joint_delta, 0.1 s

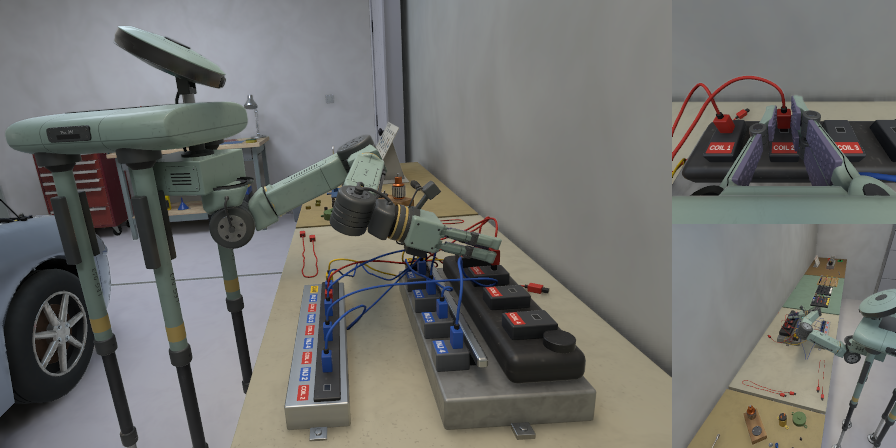R joints -27 112 90 112 138 98 -101, 830 -169 165, 90 27 -34, 29 -96 -1, 18. Torso joints 591. Base. Camera 807 -946 447, -30 91 -29, 96 29 -8

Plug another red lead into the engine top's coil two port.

R499489509498503494497482
